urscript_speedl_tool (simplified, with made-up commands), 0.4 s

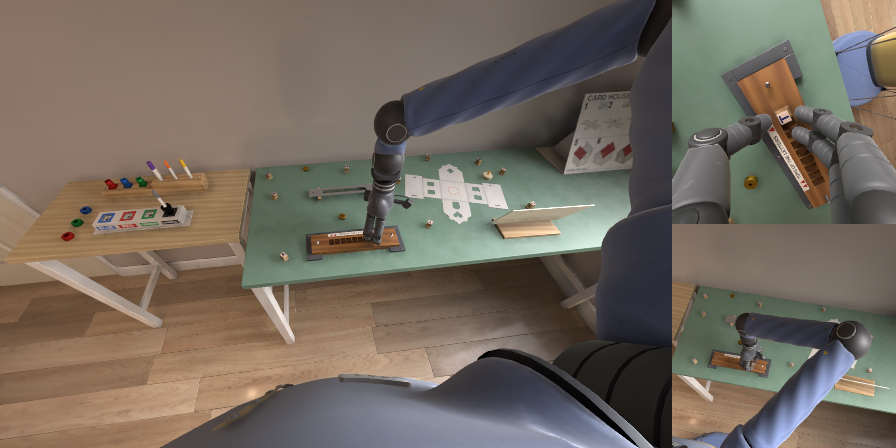R 127 638 474, 0 99 -11, -39 -10 -92, 28, tips 0 -28 176, 15 23 178, -15 22 178. Base. Camera 1484, 0 78 62, 100 0 0

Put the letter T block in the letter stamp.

speedl(in_tool([-0.037, -0.046, -0.056, 0.01, -0.01, 0.01]), a=5)
rq_move(213)
set_thumb([0.000, 0.015, 0.000])
set_index([0.000, -0.003, 0.001])
set_middle([0.000, 0.000, 0.000])
set_base([0.000, 0.000, 0.000])
